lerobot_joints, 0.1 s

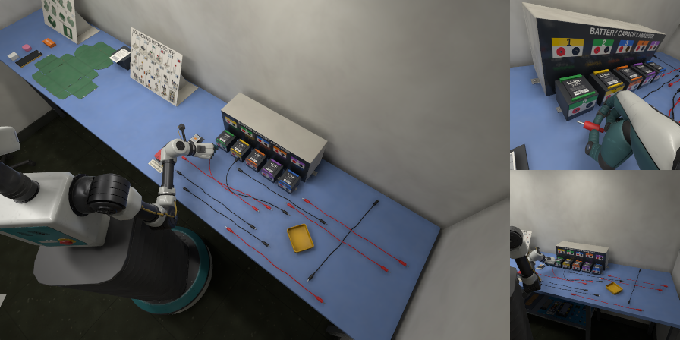R joints 1 8 99 -35 -80 99, 435 -391 58, 40 -7 -91, -1 -100 7, 1, tips 18 34 106, 19 57 107, 6 44 65, -10 41 58, -22 41 53. Torso joints 442. Base. Camera -332 -622 1207, 49 0 -87, -4 -100 -3
{"j1.pos": 1.2, "j2.pos": 8.0, "j3.pos": 99.0, "j4.pos": -34.5, "j5.pos": -79.9, "j6.pos": 99.4, "grip.pos": 1, "thumb_x.pos": 17.7, "thumb_y.pos": 34.4, "thumb_z.pos": 105.7, "index_x.pos": 18.6, "index_y.pos": 56.7, "index_z.pos": 107.3, "middle_x.pos": 6.3, "middle_y.pos": 43.8, "middle_z.pos": 65.5, "ring_x.pos": -9.7, "ring_y.pos": 40.6, "ring_z.pos": 58.2, "little_x.pos": -21.6, "little_y.pos": 40.7, "little_z.pos": 53.4, "t1.pos": 442.1, "forward.pos": 0.0, "left.pos": 0.0, "turn_left.pos": 0.0}

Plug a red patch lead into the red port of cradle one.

{"j1.pos": 3.1, "j2.pos": 9.3, "j3.pos": 95.7, "j4.pos": -40.2, "j5.pos": -89.8, "j6.pos": 109.7, "grip.pos": 0, "thumb_x.pos": 18.7, "thumb_y.pos": 44.4, "thumb_z.pos": 100.2, "index_x.pos": 20.6, "index_y.pos": 46.6, "index_z.pos": 101.4, "middle_x.pos": 6.3, "middle_y.pos": 43.8, "middle_z.pos": 64.1, "ring_x.pos": -9.7, "ring_y.pos": 41.5, "ring_z.pos": 56.9, "little_x.pos": -21.6, "little_y.pos": 41.6, "little_z.pos": 51.4, "t1.pos": 442.1, "forward.pos": -0.1, "left.pos": -0.1, "turn_left.pos": 0.0}
